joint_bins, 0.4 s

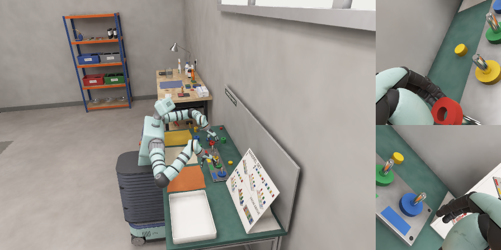R joints 7 83 40 128 113 -106 68, 439 -391 132, 0 0 -100, 100 0 0, 74, tips 12 -4 105, 18 82 106, 3 83 105. L joints 102 37 -60 103 92 -97 85, 539 -55 104, 0 0 -100, -85 53 0, 34, tips 13 -14 104, 18 -61 106, 4 -62 105. Torso joints 124. Base. Camera 188 -1733 1131, 8 89 -45, 99 -12 -4

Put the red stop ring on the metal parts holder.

128 128 128 128 128 128 128 236 128 128 128 128 128 128 128 128 128 125 127 127 130 122 130 129 61 128 128 128 128 128 128 128 128 128 128 128 128 128
